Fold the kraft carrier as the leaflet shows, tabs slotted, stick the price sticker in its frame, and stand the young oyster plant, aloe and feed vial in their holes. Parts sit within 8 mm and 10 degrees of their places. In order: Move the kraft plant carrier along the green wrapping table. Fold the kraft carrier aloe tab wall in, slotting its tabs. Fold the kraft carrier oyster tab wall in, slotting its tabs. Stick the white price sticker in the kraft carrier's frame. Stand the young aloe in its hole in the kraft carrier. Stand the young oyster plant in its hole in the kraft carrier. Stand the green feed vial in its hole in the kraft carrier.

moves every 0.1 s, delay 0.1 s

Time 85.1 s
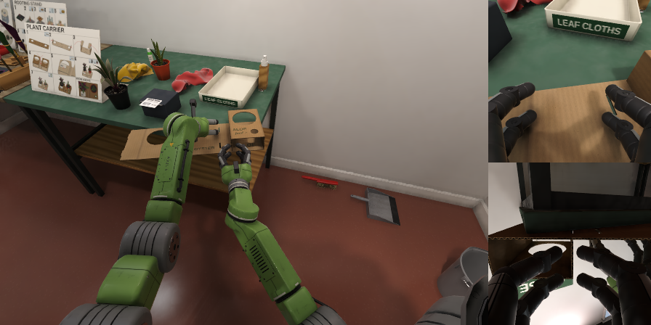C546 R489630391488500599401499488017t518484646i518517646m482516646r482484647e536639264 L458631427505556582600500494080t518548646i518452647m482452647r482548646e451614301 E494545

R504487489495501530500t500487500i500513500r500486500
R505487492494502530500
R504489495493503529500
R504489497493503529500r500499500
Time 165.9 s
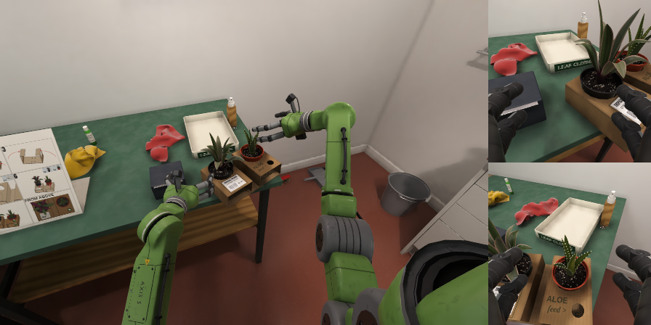C543 R520607417437550559568500573106t519439647i518561647m482561646r482439647e549610310 L454633375506537593600501493106t518561647i518439647m482439646r482561646e449638245 E481542

R500474498 L457485492490503500500
R499486498 L465488494491502500500
L476492496494501500500
L489496498497500501500
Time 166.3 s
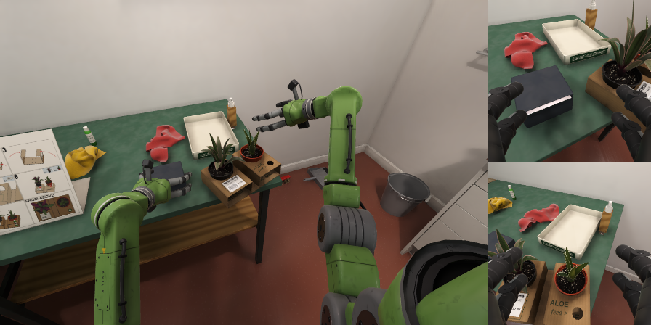C543 R520599417437550559568500573106t519439647i518561647m482561646r482439647e549605313 L438628372509549587599500489106t518561647i518439647m482439646r482561646e444635250 E481542

R500499499 L497499498
hold
hold
hold
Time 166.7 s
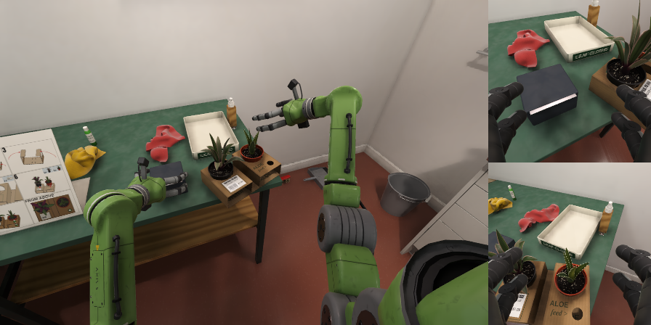C543 R520599417437550559568500573106t519439647i518561647m482561646r482439647e549605312 L437628372509550586599501489106t518561647i518439647m482439646r482561646e443634251 E481542

hold
R498499498
R497499498
hold
hold
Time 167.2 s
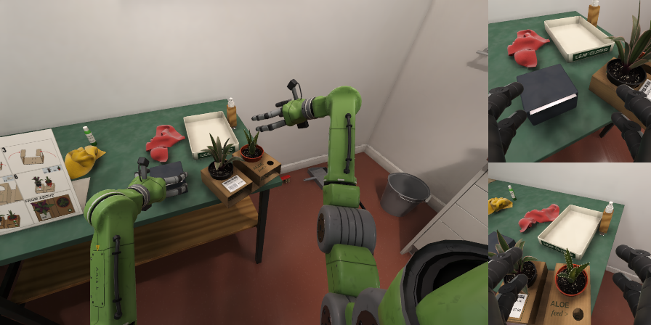C543 R519599417437550559568500573106t519439647i518561647m482561646r482439647e549605312 L437628372509550586599501489106t518561647i518439647m482439646r482561646e443634251 E481542

hold
B501500500
B505500500
B511500500
B519500500
B527501501
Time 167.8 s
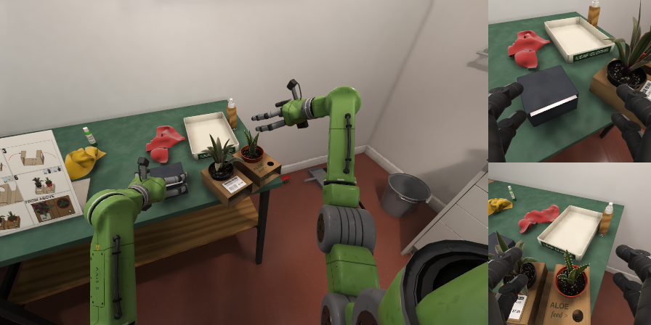C542 R519598417436549559568500573106t519439647i518561647m482561646r482439647e549605314 L437628373509550586599501489106t518561647i518439647m482439646r482561646e442634253 E481542

B534501501
B540501501
B545501500
B549501500
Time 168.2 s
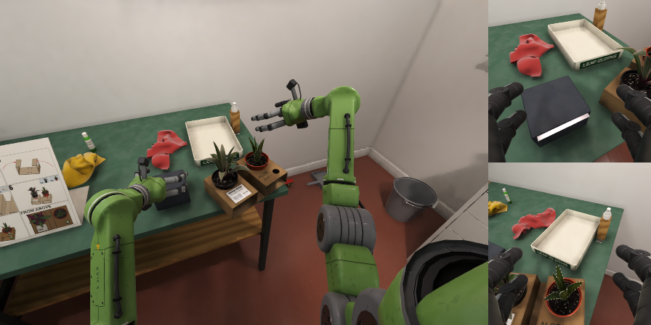C543 R519599417437550559568500573106t519439647i518561647m482561646r482439647e549605313 L437628373509550586599501489106t518561647i518439647m482439646r482561646e443634252 E481542

B553501501
B556501501
B559501501
B560501501
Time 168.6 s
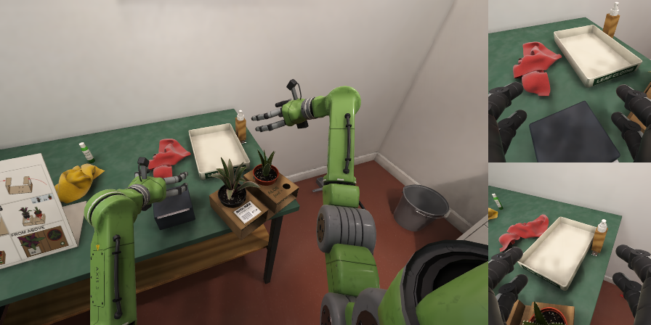C543 R519599417437550559568500573106t519439647i518561647m482561646r482439647e549605313 L437628372509550586599501489106t518561647i518439647m482439646r482561646e442634252 E481542

B559501501
B558501500
B556501500
B553501501
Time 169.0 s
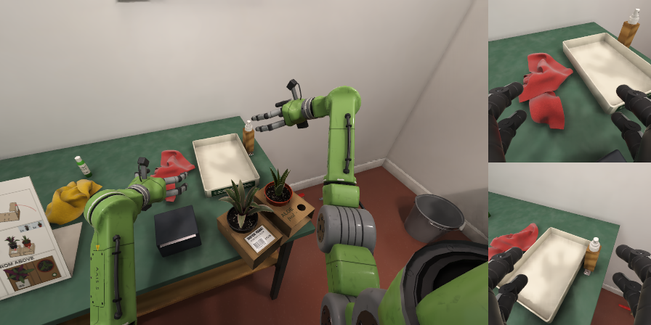C543 R519599417437550559568500573106t519439647i518561647m482561646r482439647e549605312 L437628372509550586599501489106t518561647i518439647m482439646r482561646e443634251 E481542

B549501501
B544501501
B538501500
B532501500
